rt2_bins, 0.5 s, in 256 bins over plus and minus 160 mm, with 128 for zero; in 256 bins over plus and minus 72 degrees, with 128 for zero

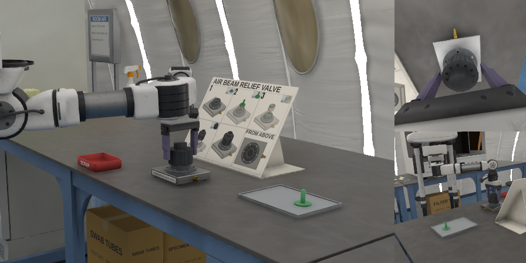R 731 314 78, 0 0 -100, -92 -38 0, 92. Base. Camera 231 -1321 464, 31 93 -18, 95 -32 0

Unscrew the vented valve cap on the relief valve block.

0 128 128 125 128 128 128 118 128 128 128
